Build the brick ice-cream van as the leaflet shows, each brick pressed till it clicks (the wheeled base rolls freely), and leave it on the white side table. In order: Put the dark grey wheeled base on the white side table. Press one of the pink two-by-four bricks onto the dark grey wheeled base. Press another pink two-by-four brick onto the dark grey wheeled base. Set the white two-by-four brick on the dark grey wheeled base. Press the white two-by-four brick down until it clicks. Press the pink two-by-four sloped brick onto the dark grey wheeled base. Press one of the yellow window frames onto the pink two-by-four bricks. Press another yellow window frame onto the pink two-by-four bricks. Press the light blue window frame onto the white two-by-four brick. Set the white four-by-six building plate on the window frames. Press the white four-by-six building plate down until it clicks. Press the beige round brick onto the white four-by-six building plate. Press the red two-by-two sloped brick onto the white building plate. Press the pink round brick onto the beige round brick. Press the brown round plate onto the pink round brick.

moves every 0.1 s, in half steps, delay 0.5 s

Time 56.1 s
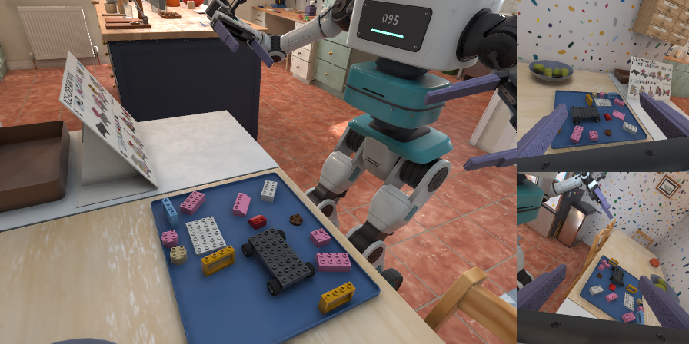C534 R499549467548531418428460443128e519564563 L579549360404526492482460590128e679587401

hold
B500500495
B500500482
B500500465
R499500503 L498500501 B500500450
B500500441
L498500501 B500500436
R501500502 B500500437
B500500443
R500500500 B500500454
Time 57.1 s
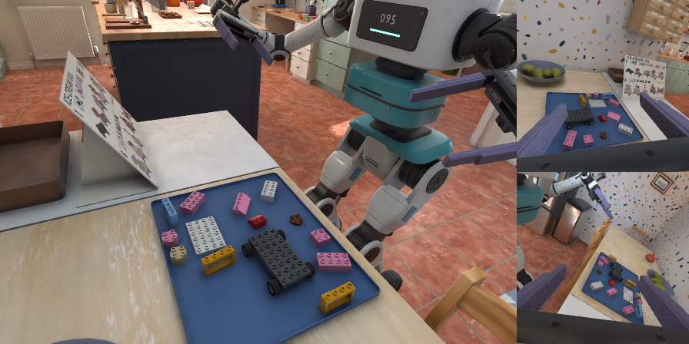C534 R499549474543531415425460447128e524564569 L572549362404526498487460591128e675587398

R499500498 B500500469
L502500499 B500500486
R500500496 L503500498
hold
hold
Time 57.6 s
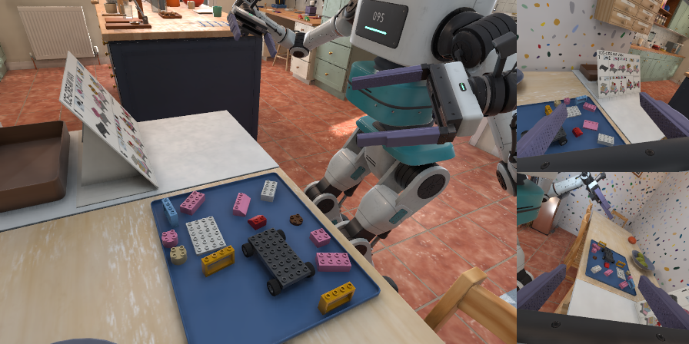C534 R501549502522531408415460466128e548564588 L545549376406526520508460591128e654587386

hold
hold
L498500501
L494500501501502502500
L488498503501506502500
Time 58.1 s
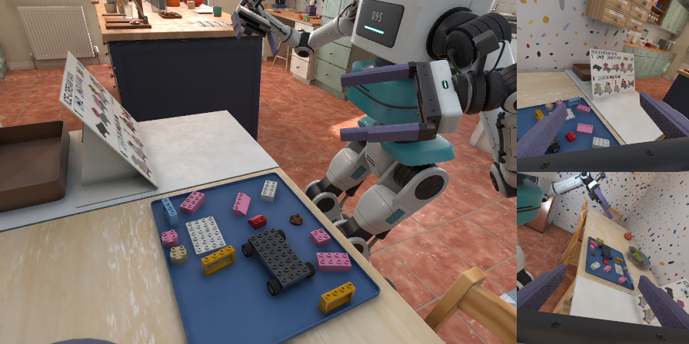C534 R502549508516531406413460471128e554564592 L540549380407526525514460591128e649587385

L480496505502510503500e472504484
L470496509501514506500e462508483
L462496511501516506500e455506480
L457496514500518504500e450502474
L452498517499522505500e442500469
L445498521499524505500e437496468
L440498524496526505500e433490466
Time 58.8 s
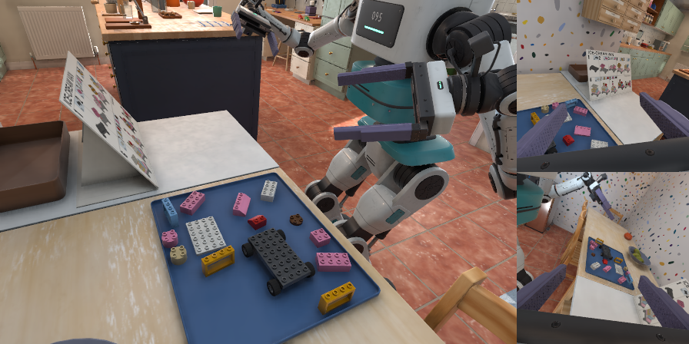C534 R502549508517531407413460471128e554564592 L537549381408524530518460590128e646587383

L436500526493526504500e429484463
L435502527492526502500e429478463
L435506527489526502500
L435508525487524501500
L436512517484522500500e434456463
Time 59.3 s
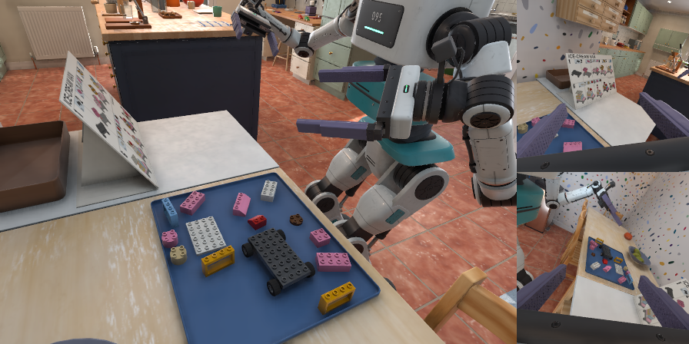C534 R502549508516531407413460471128e554564592 L524548385414520548538461584128e630588375

L440518508480520498500e441446460
L445520498479516496500e446442465
L450522486477512497500e453440468
L455524471476510495500e461438470
L460522456476506495500e469436472
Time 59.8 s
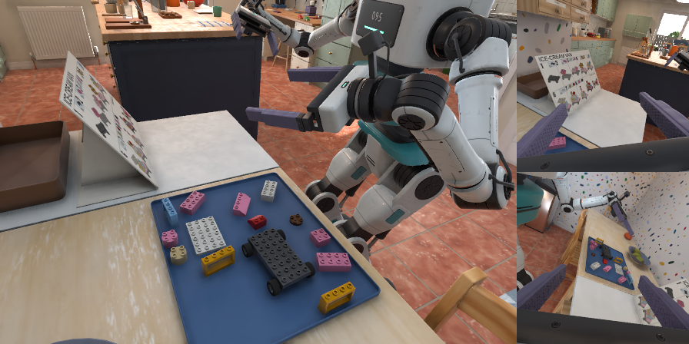C534 R502549508516532407413460471128e554564592 L506549393429523567560469574128e610580364

L466520443476502495500e477436474
L474518434478498494500e486440476
L481514425479496496500e492444479
L486512422482494497500e497450483
L493508422484494496500e501452486
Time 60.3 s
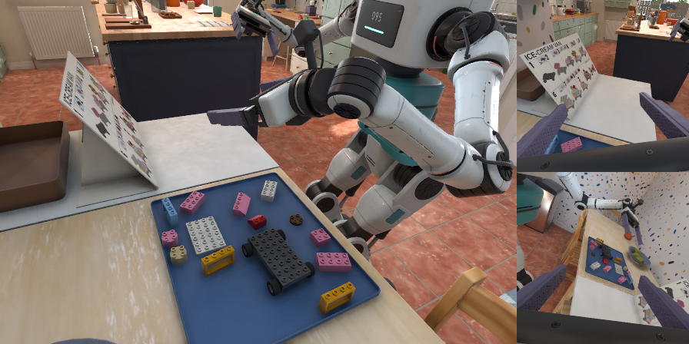C534 R502550508516531407413460471128e554564592 L491555391442540571571481568128e595564355

L500504426485494498500e503458486
L503502431486492497500e506466490
L503500442489492497500e505472492
L505500453490494499500e508478493
L505500465e502486496
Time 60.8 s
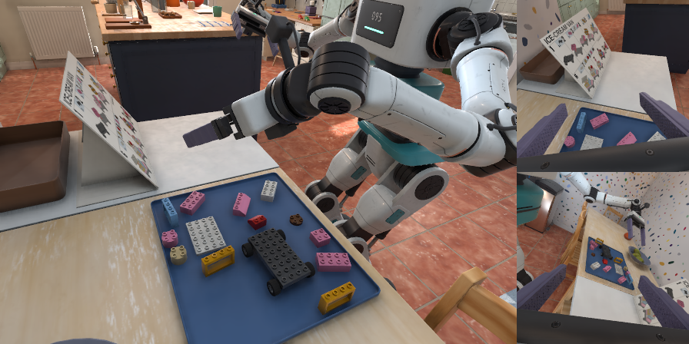C534 R502549508517531407413460471128e554564592 L484559374444554562570492571128e590548349

L503500477497498499500e503490498
Le502496499
hold
L500500500
hold
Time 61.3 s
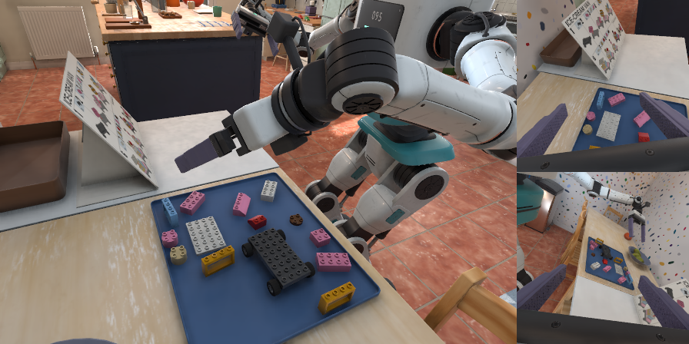C534 R502549508517531407413460471128e554564592 L485560355442563552566499575128e591538346

L500500500500500500460
L507512500500500500460
L518530499499504498460
L530550496496510498460
L542570496495514496474
L551582495495516496500
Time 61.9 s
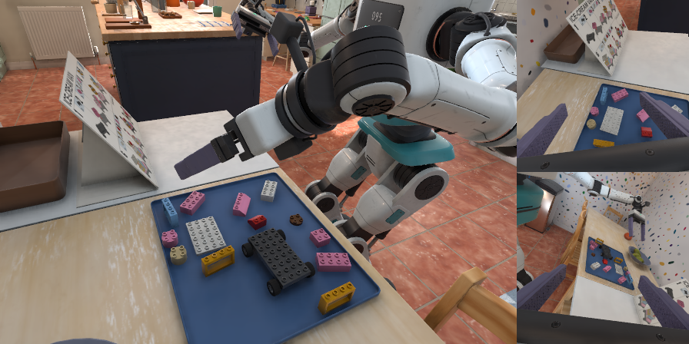C534 R502549508517531407413460471128e554564592 L485560351442564550565500576128e591537346

L554586493494520494500
L554588493493522492500
L554590496493522492500
L554586496494520494500
L550580494493516497500
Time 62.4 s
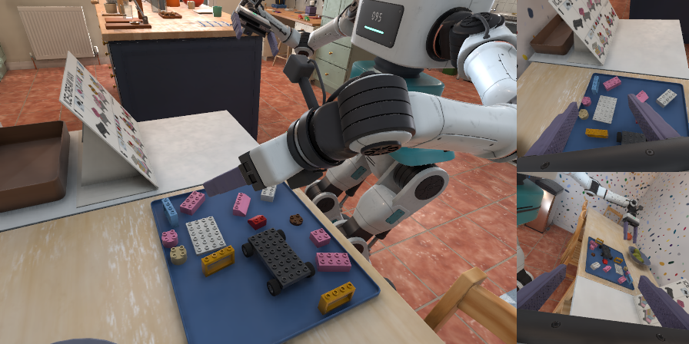C534 R502549508517531406413460471128e554564592 L493573351447567552571500571083e596540345

L539564495493512497500
L527546495496508498500
L517528497499504498500
hold
hold
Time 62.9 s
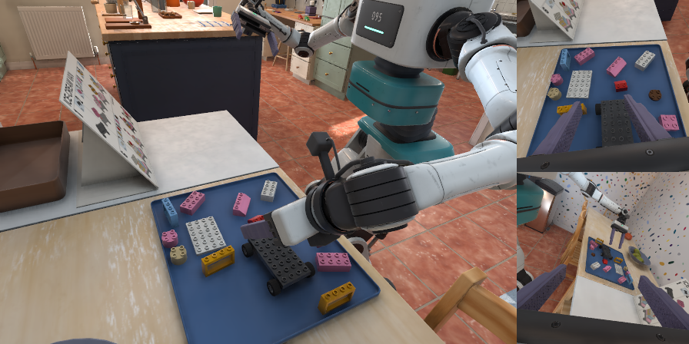C534 R502549508517531407413460471128e554564592 L507595349460572557582500557075e600545345

hold
hold
L498512501
L498526501501500497500
L498534501
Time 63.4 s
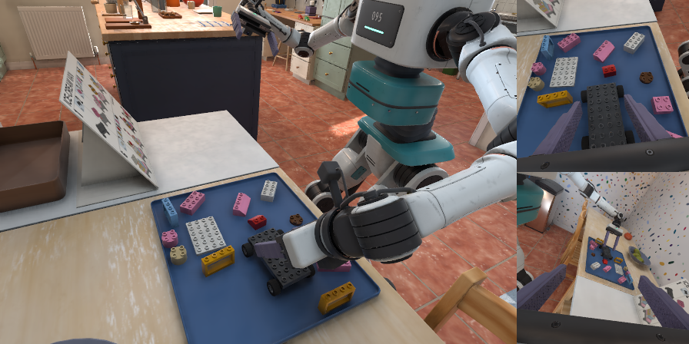C534 R502549508517531407413460471128e554564592 L514606348465574557586500551075e603547345

L499534498
L499530498
L500520500
L500512500
L500506500
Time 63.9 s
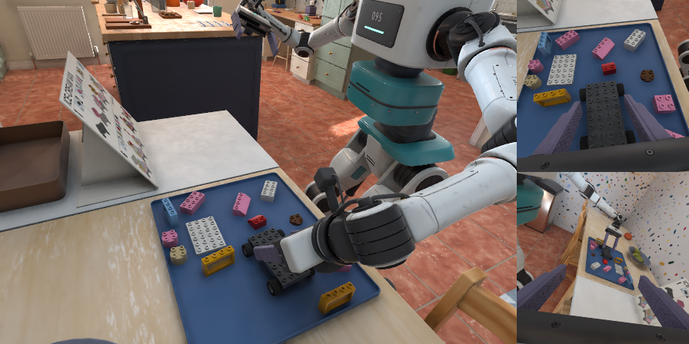C534 R502549508517531407413460471128e554564592 L513610349466574558586499551075e601549346

hold
hold
L500500500500500500460
L500500500500500500460
L500500500500500500460
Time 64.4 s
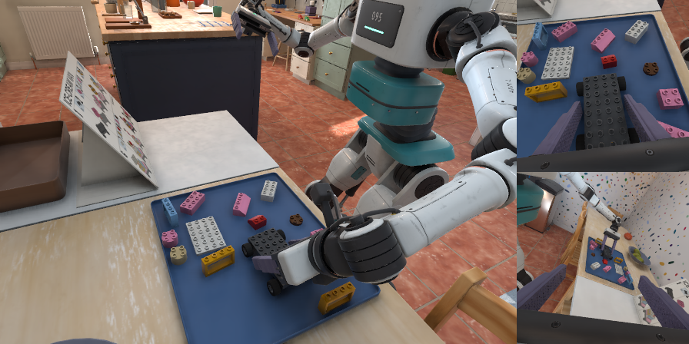C534 R502549508517531407413460471128e554564592 L513616348466574558586499551075e599551347

hold
hold
L500500500500500500460
L500500500500502500490
L500500500500502500490
L500500500500500500490
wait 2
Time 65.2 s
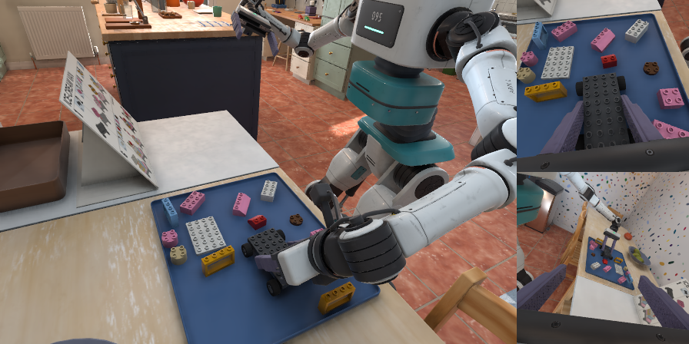C534 R502549508517531407413460471128e554564592 L513616348466574557586499551063e599551347

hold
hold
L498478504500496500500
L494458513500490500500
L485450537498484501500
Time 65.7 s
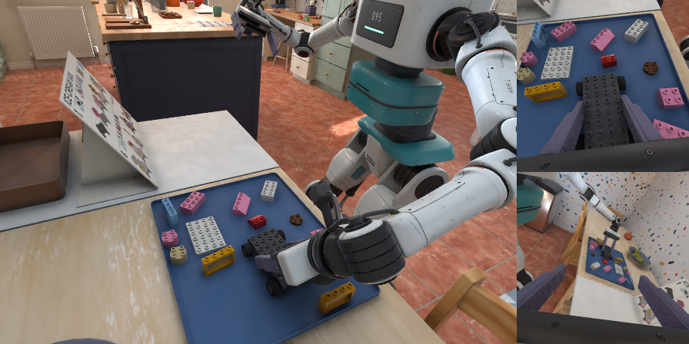C534 R502549508517531407413460471128e554564592 L513616348466574558586499551063e599551348

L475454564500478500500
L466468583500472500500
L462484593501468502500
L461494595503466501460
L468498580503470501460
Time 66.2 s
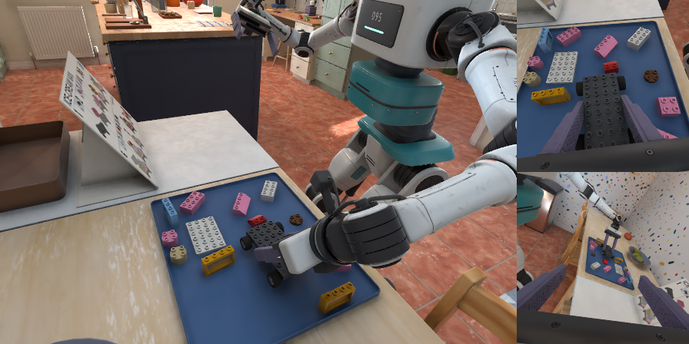C534 R502549508517531407413460471128e554564592 L512610351463575555583500556064e603549346

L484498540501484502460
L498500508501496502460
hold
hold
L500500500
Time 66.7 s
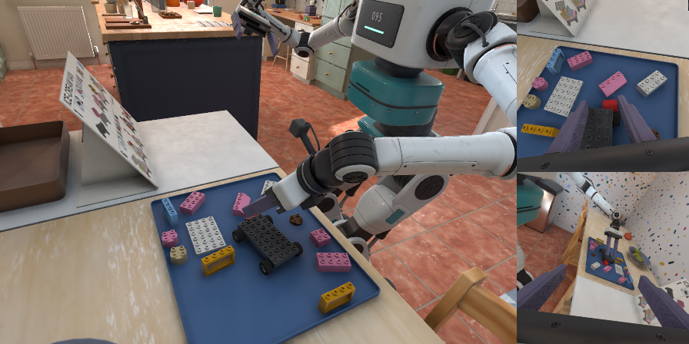C534 R502549508517531407413460471128e554564592 L502604374450575542564500577051e611545343

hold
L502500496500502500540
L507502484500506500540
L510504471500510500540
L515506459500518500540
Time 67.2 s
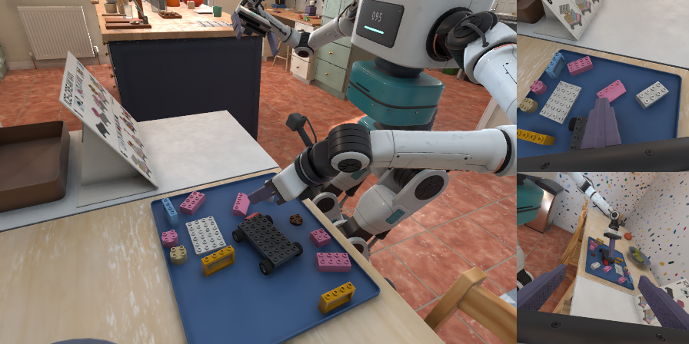C534 R502549508517531407413460471128e554564592 L501604377447574540561500580000e611544343

L517506450500524500540
L517506450500526500540
L517504455500524500537
L515504463500518500500
L510504473500510500500
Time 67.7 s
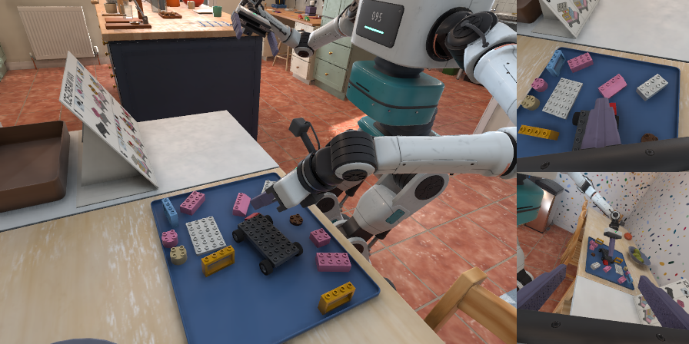C534 R502549508517531407413460471128e554564592 L503605373450575544565500576006e612544343

L503502486
hold
hold
L502514499
L503526498499500498500
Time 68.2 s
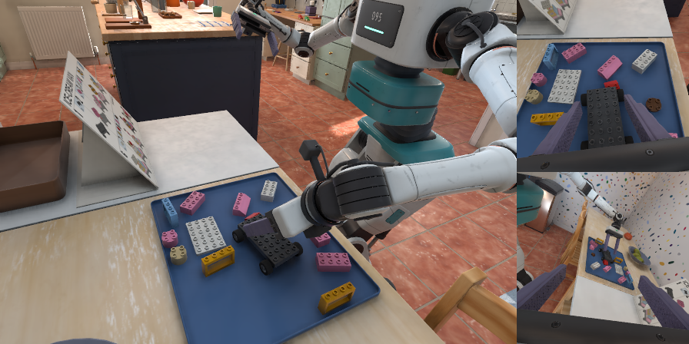C534 R502549508516531407413460471128e554564592 L508606360459574554580500560075e607547345

L502534499
L500536500
L500530500
L500522500
L500512500
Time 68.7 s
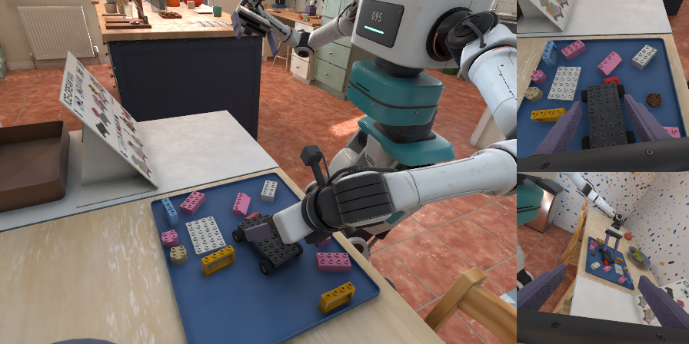C534 R502549508517531407413460471128e554564592 L508607359460574554580500560075e607548345

L500506500
hold
hold
L500500500500500500460
L500500500500500500460
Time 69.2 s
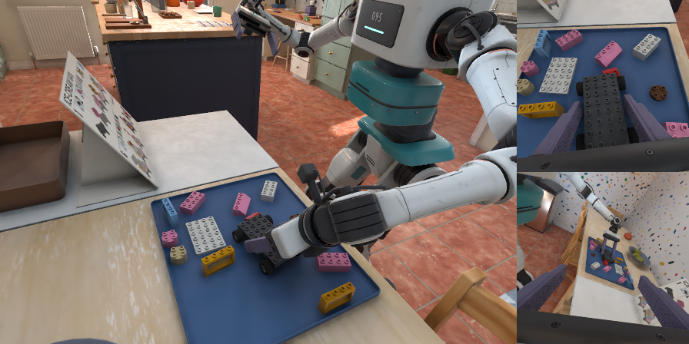C534 R502549508517531407413460471128e554564592 L508615359460575554580500560075e605551346

L500500500500500500460
hold
hold
L500500500500500500490
L500500500500500500490
L500498500500500500490
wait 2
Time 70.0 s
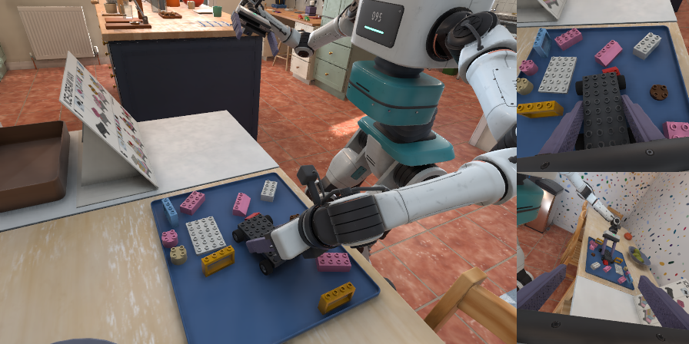C534 R502549508517531407413460471128e554564592 L508616359460575554580500560063e605551346

L500500500
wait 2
L500478500
L499454503
L496432509498496501500
L491424520500490500500
L480442549500482500500
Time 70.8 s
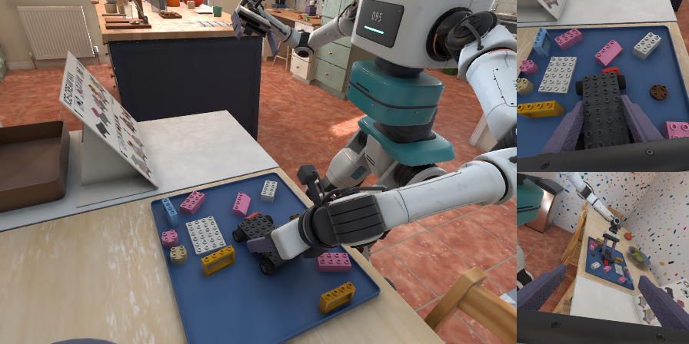C534 R502549508517531407413460471128e554564592 L508616359460575553580500560063e605551346

L468470580500474500500
L464492592502468499500
L466504590503464501500
L466510588501464502500
L467512585501464502500
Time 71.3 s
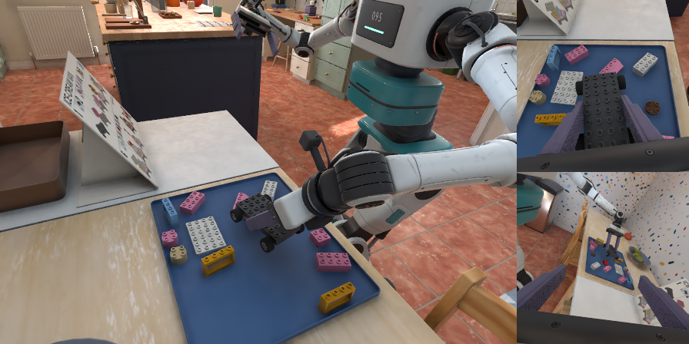C534 R502549508517531407413460471128e554564592 L507601363457575550576500565063e608546344

L468512582503464501500
L470512578502464499500
L471512576500464500500
L471512573500462500500
L471512573500462500500
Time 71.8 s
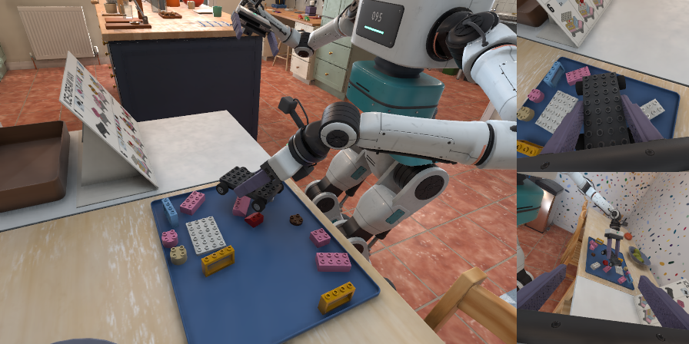C534 R502549508517531407413460471128e554564592 L497601387444575534552500585063e608546344

L471512576499462503500
L469512577499462503500
L471512580500464500500
L470516586500464500500e417522599
L472520589500466500500e405482587
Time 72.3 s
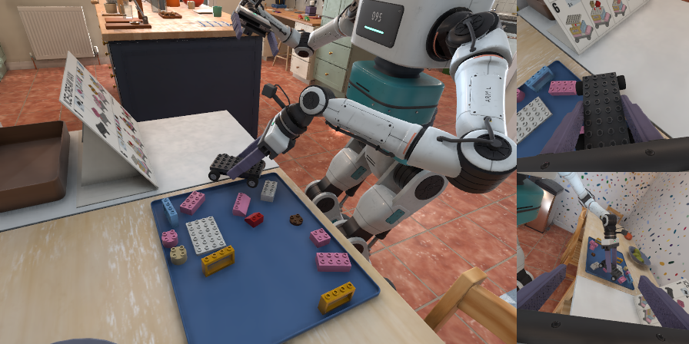C534 R502549508517531407413460471128e554564592 L489604407436575516523500597063e593559353

L472522582500470500500e412462578
L477526570500476500500e433468575
L485528549503484501500e461482556
L493528527503490501500e480492533
L497522511e489494513
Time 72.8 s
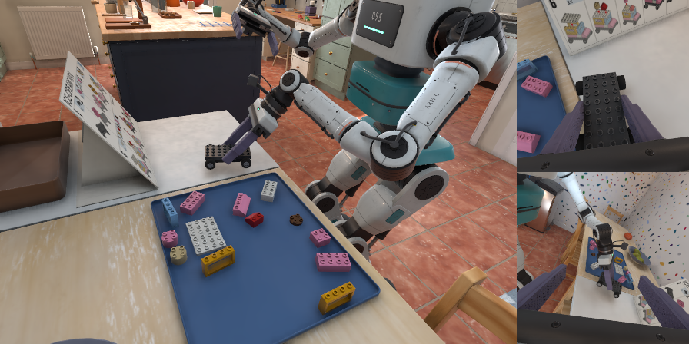C534 R502549508517532407413460471128e554564592 L480609432435575489484500599063e571573378

L499514503e494492501
L501506502e493488497
L502504499e495490499
Le497494499
hold
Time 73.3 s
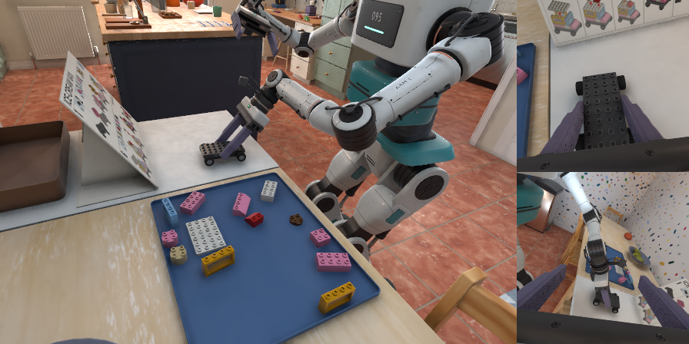C534 R502550508517531407413460471128e554564592 L475616446437575478467500594063e555566395

hold
hold
L503502501502500499510e495490496
L503502501502500499509
hold
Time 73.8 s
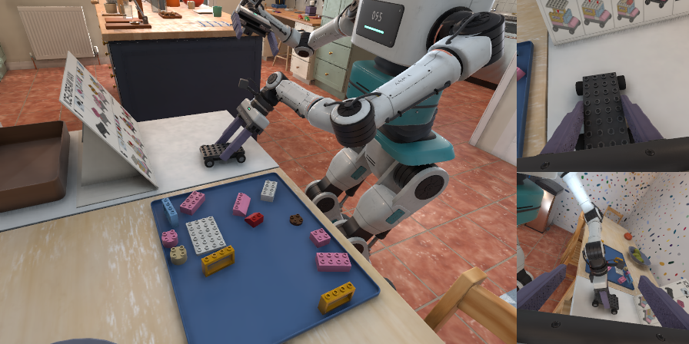C534 R502549508517531407413460471128e554564592 L475617446437574478467500594063e553564395

hold
L499496498
L500478500e490480494
L500458500e481458488
L503440489500502500500e479440477
L511434472e489440462
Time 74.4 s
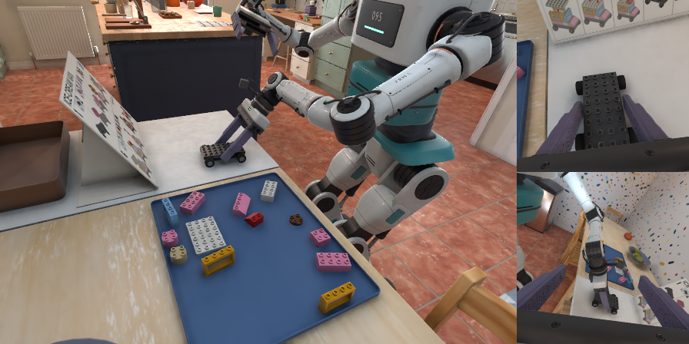C534 R502549508517531407413460471128e554564592 L475617447437575478467499594073e553562395

L524452446500504500500
L536476420498506501471
L540492406498506501500
L540500406500506500500
L542506407498506501500
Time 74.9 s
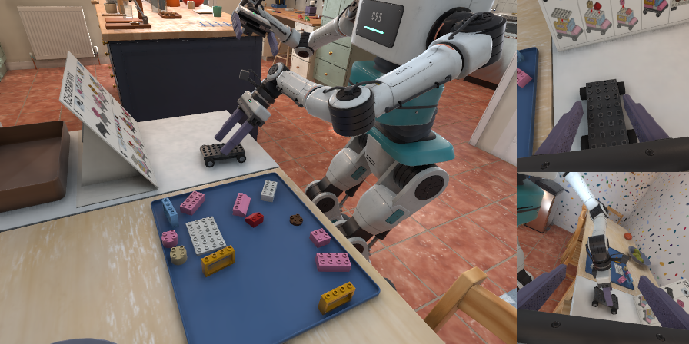C534 R502549508517531406413460471128e554564592 L475611446437575479467499594072e550554391

L543506409498508501500
L546506410498508501500e588474422
L550506412499508503500
L551504414499508503500
L554506414498508501500
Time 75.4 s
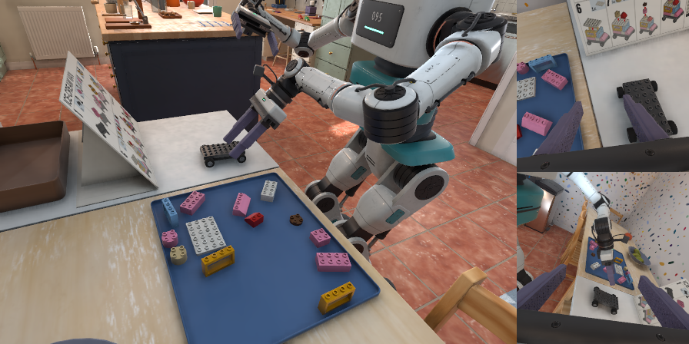C534 R502549508517531406413460471128e554564592 L484602427435574482472499596072e561548369

L556506418498510501500
L558506418499510503500
L560504417499508503500
L561504419501508502500
L561504419501508502500
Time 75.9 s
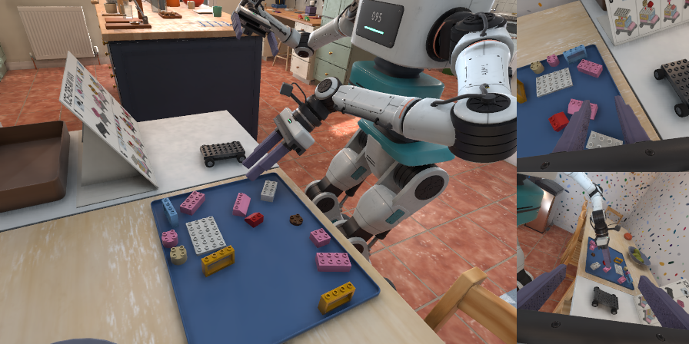C534 R502549508517531406413460471128e554564592 L497603402432572486480499598043e588542348

L562504421499508503500
L563506423498508501500
L564506424500506500500
L562504428501506502500
L556504434499506503500e550464521
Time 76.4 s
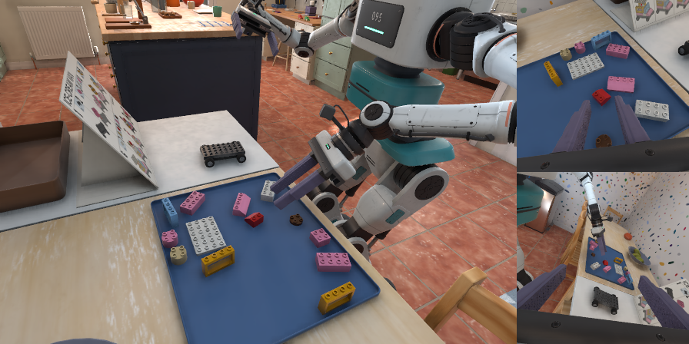C534 R502549508517531406413460471128e554564592 L516605377429570493489500599043e621531341

L544504448e533474515
L530502464500502500500e512476509
L515502482
hold
hold
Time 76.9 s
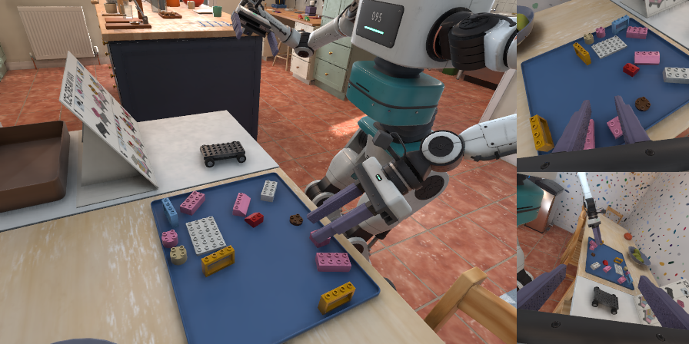C534 R502549508517531406413460471128e554564592 L534606355428569498496500600043e644517346

L500514500
L501528502
L500538500
L500540500
L500534500
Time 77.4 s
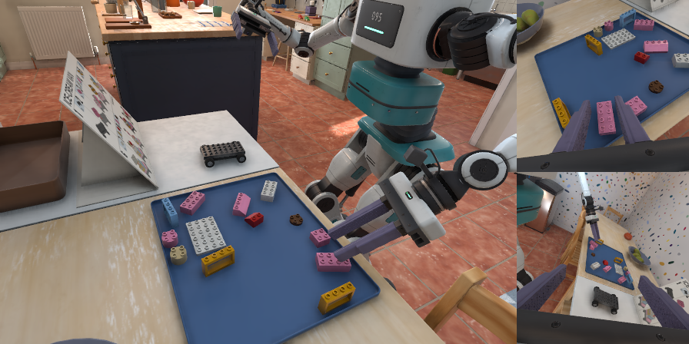C534 R502549508517531406413460471128e554564592 L541606347427569499498500600043e648512349

L500524500e504532500
L501514502e505522501
L500506500e504508500
hold
hold
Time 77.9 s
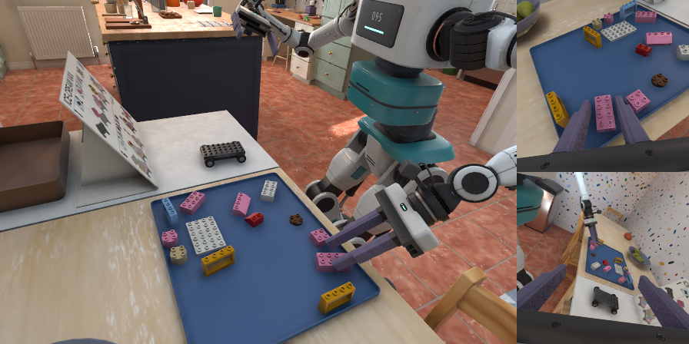C534 R502549508517531407413460471128e554564592 L541614347427569499498500600043e648519348

hold
L500500500500500500460
L500500500500500500460
L500500500500500500460
L500500500500500500469
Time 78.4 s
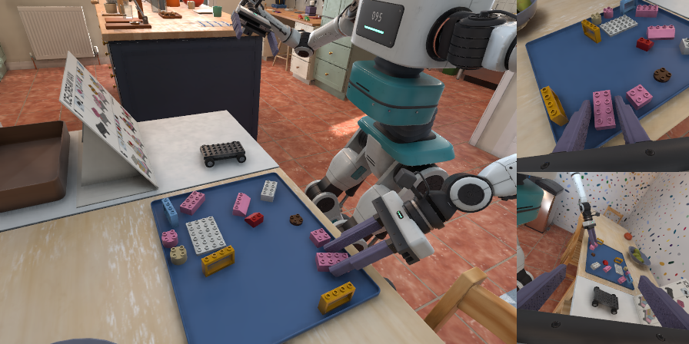C534 R502549508517531407413460471128e554564592 L541617347427569499498500600043e649524348

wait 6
L500478500
L494458506500498500500
L474454530500496500500e497488499
L450458549500496500500e483514491
Re500500500 L435472562500494500500e459532482
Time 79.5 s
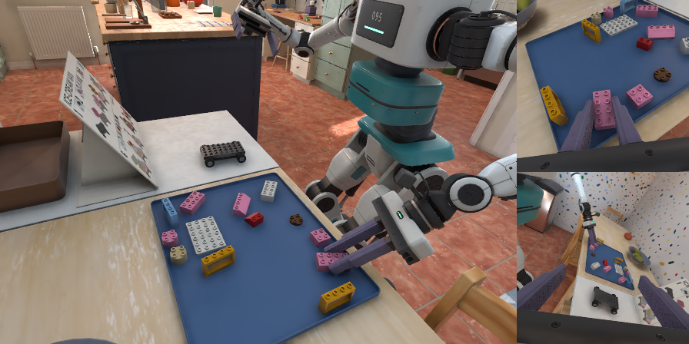C534 R502549508517531407413460471128e554564592 L541618347427569499498500600031e648524348

L428484571500494500500
L425490573501492502500
L426496575501492502500
L426500575500492500500
L427500576500492500500
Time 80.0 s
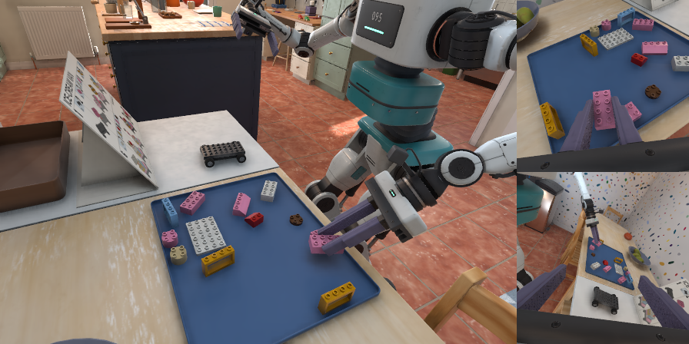C534 R502549508517531406413460471128e554564592 L535608353428569497496500600031e647522347

L431500579500490500500
L433502579500490500500e366514524
L434500581500490500500e368510537
L438500584500492500500e377510548
L442500586500492500500
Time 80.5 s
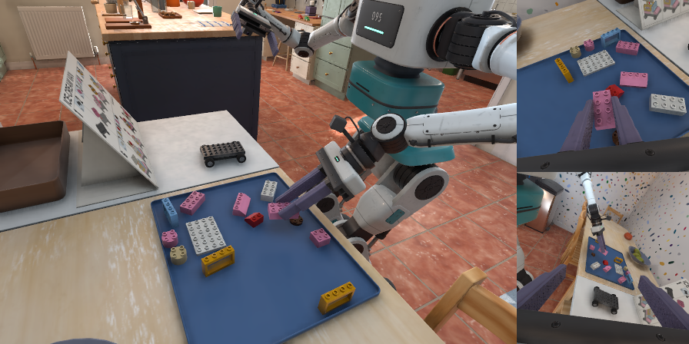C534 R502549508517532407413460471128e554564592 L516606371428569493490500599031e620528341

L443500588500492500500
L447500590500492500500
L449500591501492502500e413514580
L450500593501492502500
L450500593500494500500
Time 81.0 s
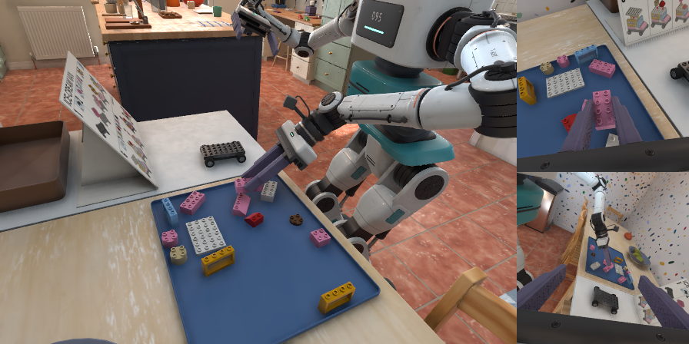C534 R502550508517532407413460471128e554564592 L495606395429569485479500598031e583531348

L456502587500494500500
L461504579e456514582
L470506560501498502500e470504562
L480506540501498502500e482506544
L491504520
